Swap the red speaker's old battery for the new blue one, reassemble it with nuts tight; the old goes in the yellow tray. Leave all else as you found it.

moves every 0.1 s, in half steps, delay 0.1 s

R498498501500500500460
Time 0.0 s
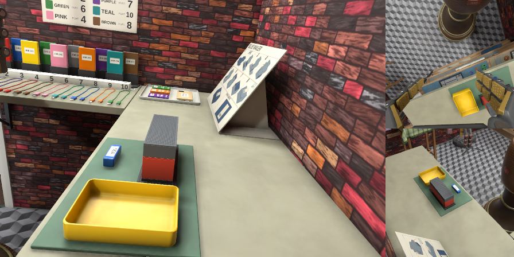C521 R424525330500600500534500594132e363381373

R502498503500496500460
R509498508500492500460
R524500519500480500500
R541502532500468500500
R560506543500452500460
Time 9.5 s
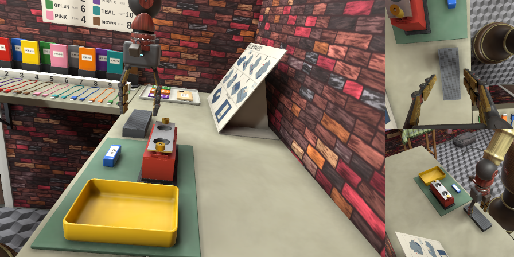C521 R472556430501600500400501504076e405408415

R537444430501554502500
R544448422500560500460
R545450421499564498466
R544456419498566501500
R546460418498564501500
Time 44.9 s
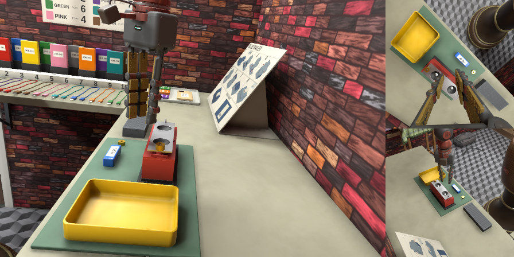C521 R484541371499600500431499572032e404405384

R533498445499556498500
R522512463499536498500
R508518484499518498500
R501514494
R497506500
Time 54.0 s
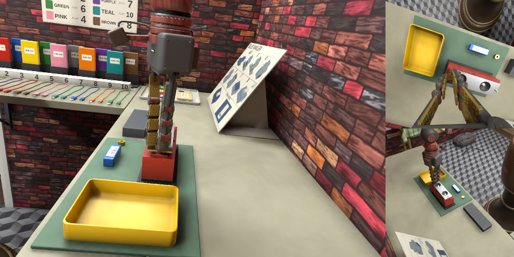C521 R493548358500600499454501589014e411415378

R495496496500380500500
R495496496500382500500
R495496496500382500500
R496496495500382500500
R496496495500380500500
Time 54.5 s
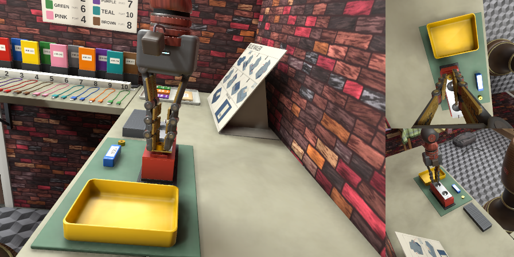C521 R493548358500600500400500504014e411415378

R496496495500380500500
R496496495500382500500
R496498495500390500510
R498498497500428500500
R498498497500470500500
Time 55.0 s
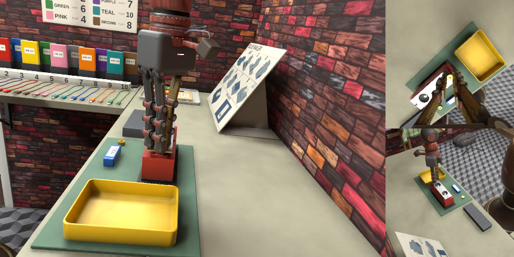C521 R493548358500600500445500416014e411415377

Re514500499
R498496497499508498500
R497496500499546498500
R498496501500590500500
R497496500500614500500
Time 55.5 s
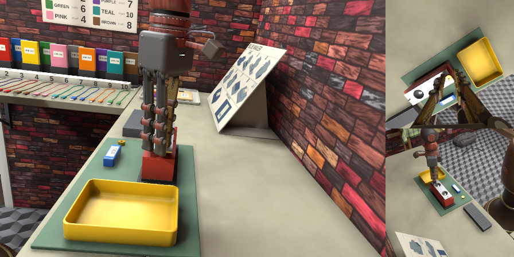C521 R493548357500600500446500416024e412415377

R497496500500618500500
R497496500500618500500
R497496500500620500500
R497496500498620501500
R497496500500618500500
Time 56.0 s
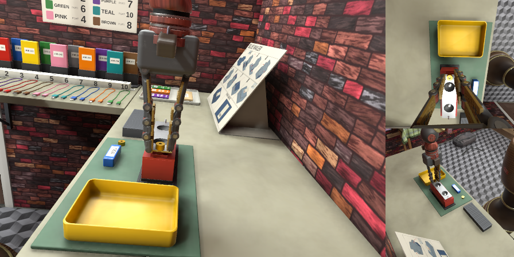C521 R493548358500600500400500502024e412415377

R499496498500618500500
R498496497500620500500
R496496498500620500500
R497496500500618500500
R497496500500618500500
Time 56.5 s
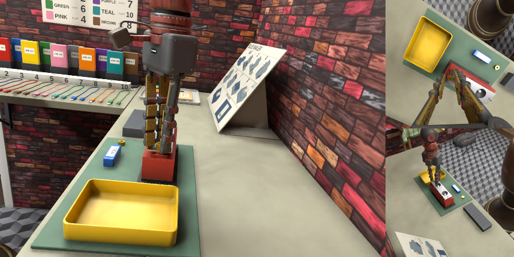C521 R493548357500600500452500588024e412415377

R497496500500618500500
R497498500500618500500
R497496500500618500500
R497496500500620500500
R496496498500620500500
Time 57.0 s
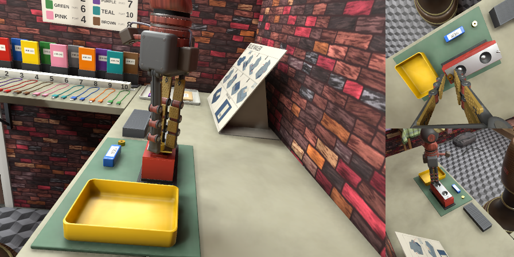C521 R493548358500600500552500586024e412415377

R496496498500618500500
R499496498500618500500
R499496498500618500500
R497498500500618500500
R497496500500618500500
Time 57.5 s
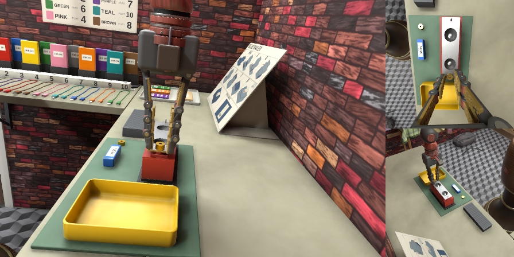C521 R493548358500600500600500498024e412415377

R497496500500620500500
R497496500500620500500
R497496500500618500482
R497496500500618500500
R499496498497610500500
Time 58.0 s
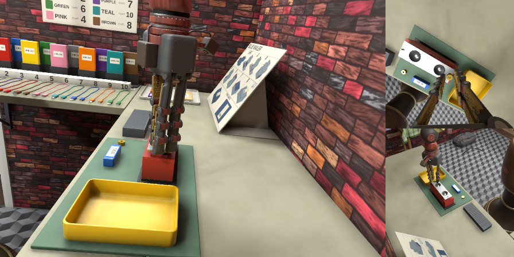C521 R493548358500600501548501412024e412415377

R496496498498572501500
R497496500500530500500
hold
hold
hold
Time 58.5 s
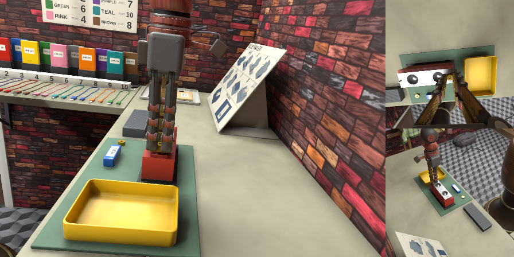C521 R493548358500600500496500400014e412415377

hold
R498496497499452498500
R498496497499406498500
R498496497500382500500
R498496497500380500500
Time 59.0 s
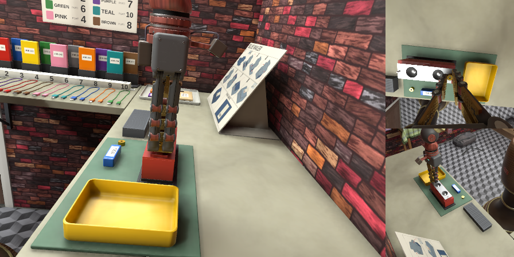C521 R493548358500600500527500404013e412415377

R498496497500378500500
R498496497500378500500
R498496497502378499500
R498496497502380499500
R498496497500380500500
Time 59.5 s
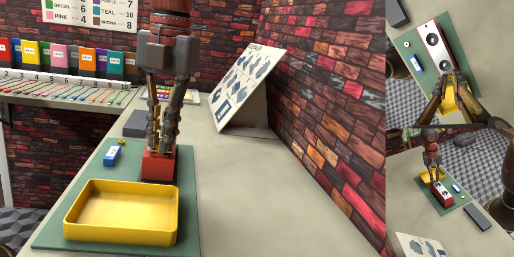C521 R493548358500600500597500475013e412415377

R498496497500378500500
R498496497500378500500
R498496497500380500500
R498496497500380500500
R498496497502380499500
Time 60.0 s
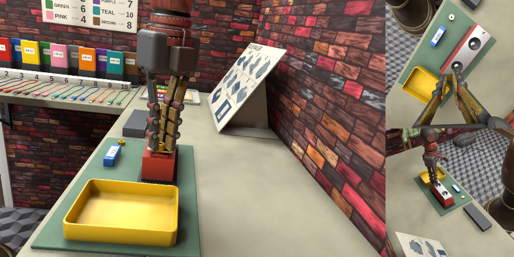C521 R493548358500600500570500571013e412415377

R496496498502378499500
R496496498500378500500
R496496498500380500500
R496496498500380500500
R496496498500380500500
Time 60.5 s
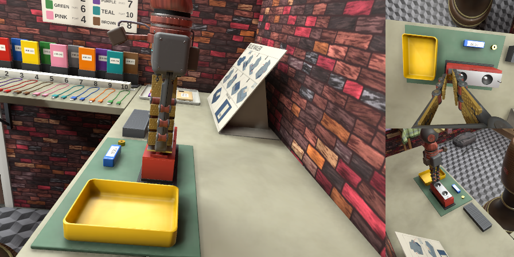C521 R493548358500600500473500596013e412415377

R496496498500380500500
R496496498500380500500
R496496498500380500500
R496496498500380500500
R495496496500380500500
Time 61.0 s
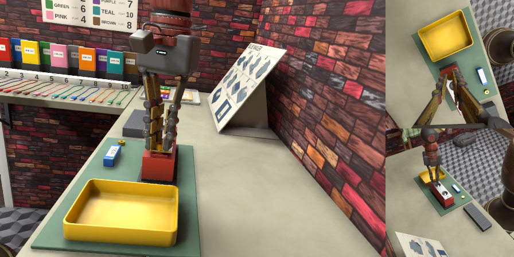C521 R493548358500600499403500525013e412415378

R495496496501380502500
R496496495501380502500
R496496495500380500500
R495496496500388500511
R496496495500426500500
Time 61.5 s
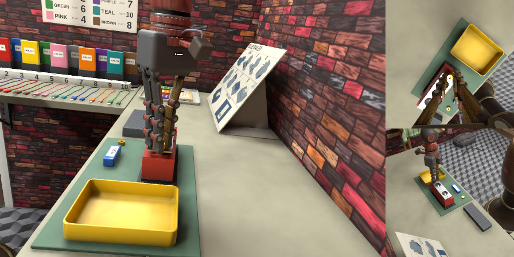C521 R493548358500600500430500428013e412415377

Re512502496
hold
R498496497500508500500
R496496498500546500500
R496496501500590500500
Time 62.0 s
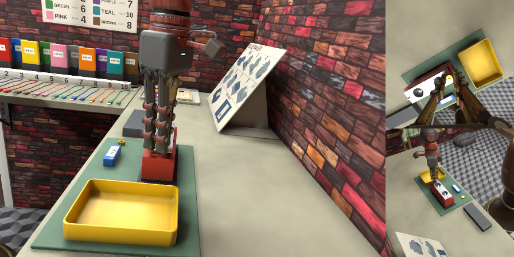C521 R493548357500600500455500411022e412415377

R496496501498614501500
R498496501498618501500
R499498498500618500500
R499498498499618498500
R496496498500620500500
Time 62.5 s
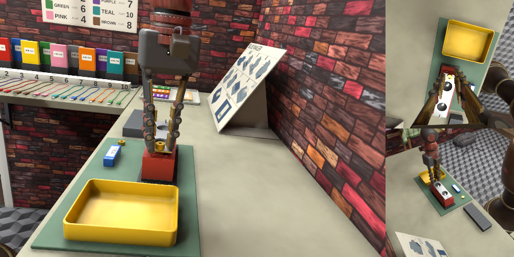C521 R493548358500600500402500481025e412415377

R497496500500620500500
R497496500500618500500
R497498500498618501500
R497496500500618500500
R497496500500618500500
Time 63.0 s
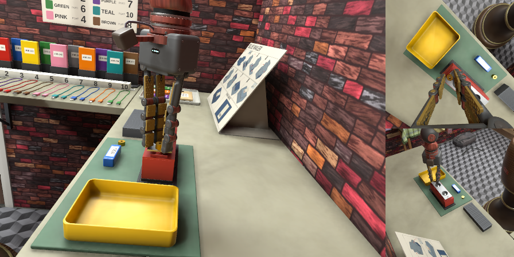C521 R493548358500600500435500576025e412415377

R496496498500618500500
R496496498500620500500
R499496498500620500500
R499496498500618500500
R497496500500618500500
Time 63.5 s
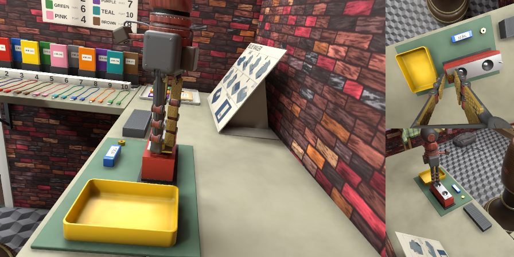C521 R493548358500600500533500594025e412415377

R497496500500618500500
R497496500500618500500
R497496500500618500500
R496498498500620500500
R496496498500620500500
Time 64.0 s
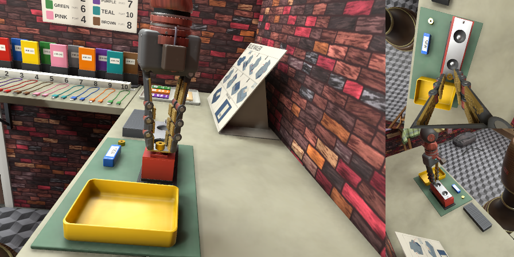C521 R493548358500600500598500519025e412415377

R497496500500618500500
R499496498500618500500
R499496498500618500500
R497496500500618500482
R497496500498618501500
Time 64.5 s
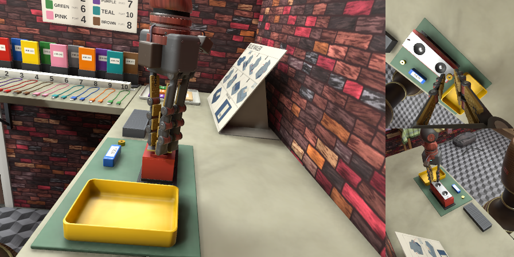C521 R493548357500600501565500424025e412415377

R497496500498612501500
R499496498499572498500
R497496500499530498500
hold
hold
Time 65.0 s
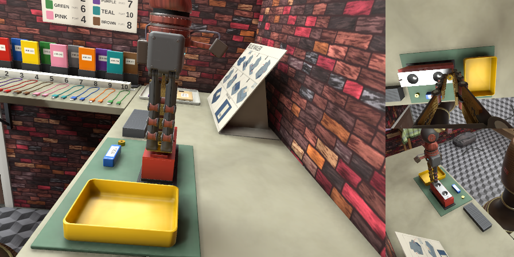C521 R493548358500600500497500400015e412415377

hold
hold
R498496497500452500500
R496496495500406500500
R498496497500382500500
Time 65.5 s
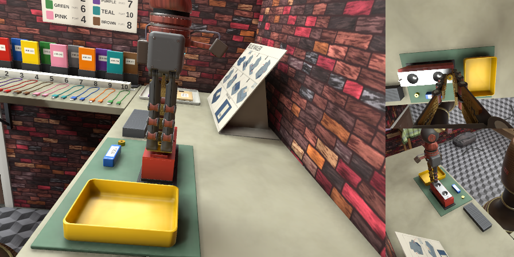C521 R493548358500600500507500400014e412415377

R499496496502380499500
R499496496502378499500
R499496496502378499500
R498496497500378500500
R498496497500378500500
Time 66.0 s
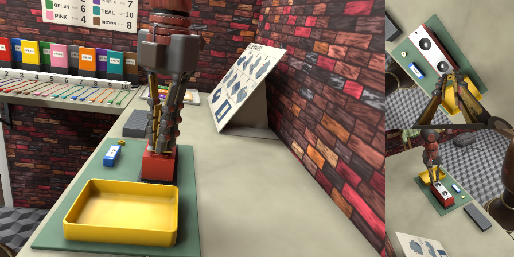C521 R493548358500600500589500455014e412415377

R498496497500378500500
R498496497500380500500
R498496497500380500500
R498496497502380499500
R498496497502380499500
